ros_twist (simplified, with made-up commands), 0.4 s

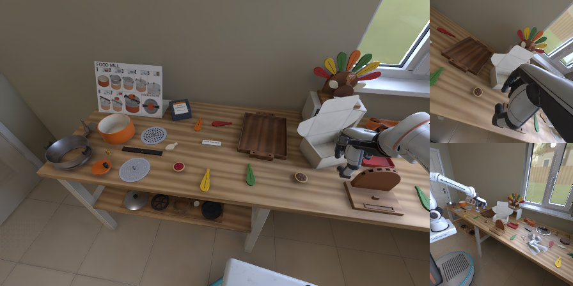R 527 -109 1067, 0 0 -100, 100 0 0, 21, tips 23 37 158, 24 95 157, 9 62 102, -14 57 91, -30 55 82. Base. Camera 18 179 1599, 66 19 -72, 28 -96 0

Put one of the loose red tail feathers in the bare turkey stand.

twist: {linear: {x: -0.001, y: 0.003, z: 0.001}, angular: {x: 0.00, y: 0.00, z: 0.00}}
gripper: {position: 0.030}
thumb: {thumb_x: 0.000, thumb_y: 0.000, thumb_z: 0.000}
index: {index_x: 0.000, index_y: 0.000, index_z: 0.000}
middle: {middle_x: 0.000, middle_y: 0.000, middle_z: 0.000}
ring: {ring_x: 0.000, ring_y: 0.000, ring_z: 0.000}
little: {little_x: 0.000, little_y: 0.000, little_z: 0.000}
cmd_vel: {linear: {x: 0.007, y: 0.103}, angular: {z: 0.360}}
